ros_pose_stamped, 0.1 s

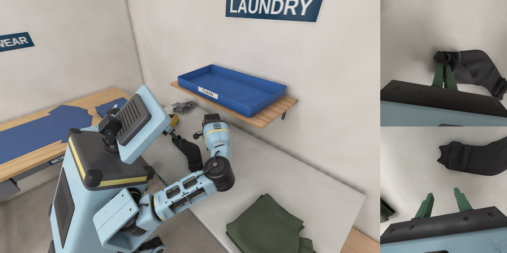R 570 -117 139, 0 1 -100, 17 98 1, 50. L 556 229 32, 41 -24 -88, 0 -96 26, 5. Base. Camera 56 -652 860, 47 65 -59, 79 -62 -6
right_pose: {position: {x: 0.5705, y: -0.1174, z: 0.1389}, orientation: {x: 0.087, y: 0.996, z: 0.005, w: 0.001}}
right_gripper: {position: 0.0501}
left_pose: {position: {x: 0.5560, y: 0.2293, z: 0.0319}, orientation: {x: 0.969, y: 0.025, z: 0.209, w: 0.130}}
left_gripper: {position: 0.0053}
base: {forward: 0.0000, left: 0.0000, turn_left: 0.000}

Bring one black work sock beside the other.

right_pose: {position: {x: 0.5711, y: -0.1185, z: 0.1384}, orientation: {x: 0.087, y: 0.996, z: 0.006, w: 0.001}}
left_pose: {position: {x: 0.5565, y: 0.2283, z: 0.0317}, orientation: {x: 0.969, y: 0.026, z: 0.209, w: 0.130}}
left_gripper: {position: 0.0000}
base: {forward: 0.0004, left: 0.0136, turn_left: 0.000}
